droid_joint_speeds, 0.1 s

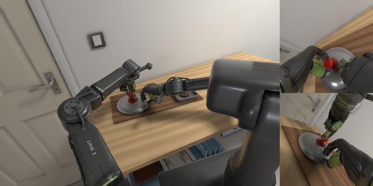R joints 101 25 -97 97 49 -41 60, 584 45 38, 36 24 -90, 73 53 43, 12, tips 15 34 124, 24 60 125, 6 60 125, -10 41 66, -22 39 59. L joints 114 22 -103 75 -101 78 -111, 621 117 75, -1 0 -100, -97 -26 1, 32, tips 17 -22 124, 23 -70 125, 6 -68 124, -10 -42 56, -22 -41 51. Torso joints 223. Base. Camera -75 172 531, 83 -12 -55, -23 -96 -14

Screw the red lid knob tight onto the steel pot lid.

[0.00, 0.00, 0.00, 0.00, 0.00, 0.00, 0.00, 0.72, 0.000, 0.000, 0.000, 0.000, 0.000, 0.000, 0.000, 0.000, 0.000, 0.000, 0.000, 0.000, 0.000, 0.000, 0.000, -0.07, 0.15, 0.12, 0.02, 0.12, -0.27, -0.68, 0.83, 0.000, 0.000, 0.000, 0.000, 0.000, 0.000, 0.000, 0.000, 0.000, 0.000, 0.000, 0.000, 0.000, 0.000, 0.000, 0.000, 0.000, 0.000, 0.00]
